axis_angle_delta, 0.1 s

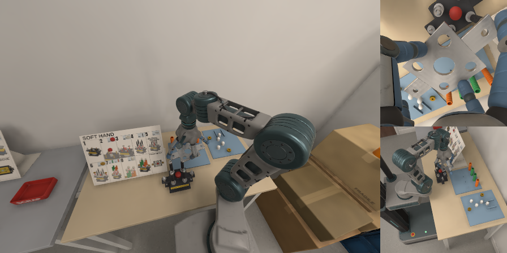R 407 92 252, 1 2 -100, 97 25 2, 72, tips 0 -44 156, 98 0 155, 0 47 157, -108 0 151. Base. Camera 23 148 748, 74 -13 -67, -17 -99 0

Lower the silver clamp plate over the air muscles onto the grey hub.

position: -2.8 4.4 0.5; rotation: -0.11 0.08 -0.99 8.6; gripper: 5.7; thumb: 0.0 3.2 -1.3; index: 0.0 0.0 0.0; middle: 0.0 -4.8 -2.3; ring: 0.0 0.0 0.0
base: 0.0 0.0 0.0
